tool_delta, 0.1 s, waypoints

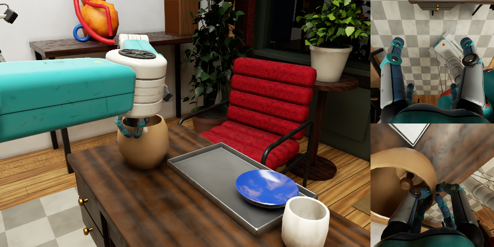R -137 329 736, -5 99 -12, -84 -11 -54, 7, tips 0 -6 123, 14 0 121, 0 14 121, -5 0 122. L -444 143 646, 0 100 0, 98 0 -19, 126, tips 0 73 123, 73 0 123, 0 -73 123, -73 0 123. Camera 443, 0 38 92, 100 1 0

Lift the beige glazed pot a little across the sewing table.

R499499501500500500494t500498497i498500498m500498498r499500498 L500500500500500500500
